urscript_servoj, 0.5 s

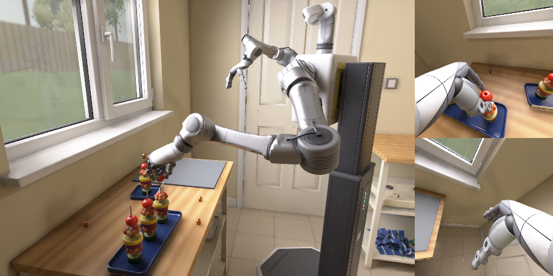R joints 91 50 -58 111 -111 96 -104, 559 -59 430, 0 0 -100, 100 0 0, 104, tips 9 -10 133, 25 112 135, 7 113 135, -11 113 131. L joints -45 48 34 124 35 -57 77, 300 696 181, 39 -16 -91, -38 -93 1, 16, tips 15 -27 134, 17 -69 135, 7 -49 68, -11 -47 60. Torso joints 788. Base. Camera -397 1192 536, 67 -70 -26, -73 -69 -1
servoj([1.5842, 0.8791, -1.0149, 1.9363, -1.9355, 1.6686, -1.8089]) # right
rq_move(0) # right
set_thumb([0.009, -0.010, 0.133]) # right
set_index([0.025, 0.112, 0.135]) # right
set_middle([0.007, 0.113, 0.135]) # right
set_ring([-0.011, 0.113, 0.131]) # right
servoj([-0.7798, 0.8313, 0.5999, 2.1559, 0.6183, -1.0031, 1.3388]) # left
rq_move(216) # left
set_thumb([0.015, -0.027, 0.134]) # left
set_index([0.017, -0.069, 0.135]) # left
set_middle([0.007, -0.049, 0.068]) # left
set_ring([-0.011, -0.047, 0.060]) # left
set_torso([0.788])
set_base([0.000, 0.000, 0.0000])

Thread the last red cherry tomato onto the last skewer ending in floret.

servoj([-0.7359, 0.7755, 0.5268, 2.0979, 0.5475, -0.9516, 1.3118]) # left
rq_move(254) # left
set_thumb([0.015, -0.038, 0.131]) # left
set_index([0.018, -0.059, 0.132]) # left
set_middle([0.007, -0.049, 0.067]) # left
set_base([0.000, 0.000, 0.0003])
